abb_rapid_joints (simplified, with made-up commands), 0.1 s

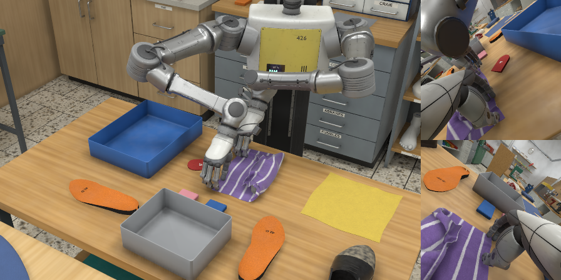R joints 78 61 -95 127 40 -85 121, 609 -218 17, 3 -1 -100, 89 -46 4, 37, tips 14 24 134, 25 77 136, 6 77 135, -11 78 131. L joints 95 16 -86 113 -131 80 -81, 421 -152 16, 3 -2 -100, -90 42 -3, 33, tips 15 -26 134, 25 -76 135, 7 -76 135, -11 -76 131. Torso joints 665. Base. Camera 1933 -122 1051, -83 -8 -55, -9 100 0
T_ROB_R: MoveAbsJ [77.7,61.0,-95.5,127.2,39.9,-85.0,120.7], v10, fine, tool0;
T_ROB_R: g_MoveTo 36.7;
T_ROB_R: Set_thumb [14.3,24.5,133.9];
T_ROB_R: Set_index [24.8,77.3,135.7];
T_ROB_R: Set_middle [6.3,77.4,135.4];
T_ROB_R: Set_ring [-11.1,77.7,131.4];
T_ROB_L: MoveAbsJ [94.7,16.2,-85.6,113.4,-131.0,79.6,-81.1], v10, fine, tool0;
T_ROB_L: g_MoveTo 33.2;
T_ROB_L: Set_thumb [14.6,-26.3,133.9];
T_ROB_L: Set_index [25.0,-75.7,135.2];
T_ROB_L: Set_middle [6.6,-75.7,135.3];
T_ROB_L: Set_ring [-11.2,-76.0,131.5];
Set_torso [664.9];
Set_base [0.0,0.0,0.0];

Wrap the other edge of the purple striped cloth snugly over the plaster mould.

T_ROB_R: MoveAbsJ [77.4,60.8,-95.7,127.3,39.4,-85.1,121.0], v30, fine, tool0;
T_ROB_R: g_MoveTo 33.0;
T_ROB_R: Set_thumb [14.3,26.5,133.9];
T_ROB_R: Set_index [24.8,73.3,135.7];
T_ROB_R: Set_middle [6.3,74.5,135.4];
T_ROB_R: Set_ring [-11.1,74.6,131.4];
T_ROB_L: MoveAbsJ [94.4,16.0,-85.9,113.2,-131.6,79.4,-80.9], v20, fine, tool0;
T_ROB_L: g_MoveTo 30.0;
T_ROB_L: Set_thumb [14.6,-28.3,133.9];
T_ROB_L: Set_index [25.0,-72.7,135.2];
T_ROB_L: Set_middle [6.6,-72.7,135.3];
T_ROB_L: Set_ring [-11.2,-73.0,131.4];
Set_torso [663.9];
